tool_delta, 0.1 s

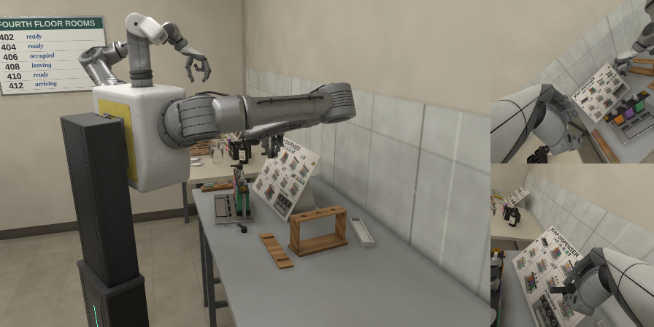R 95 418 1486, 6 97 23, 62 -22 76, 15, tips 16 32 134, 26 63 135, 6 64 134, -11 47 60. L -215 146 1769, 0 100 -1, -99 0 -10, 33, tips 14 -26 134, 25 -75 136, 7 -75 135, -11 -44 71. Base. Camera 1550, -1 30 96, 100 3 0

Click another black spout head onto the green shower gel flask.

R558480490511496490485t500525491i497488495m500489495r500499500 L500500499500500500500t500501500i500500500m500499500r500500500 B500500500
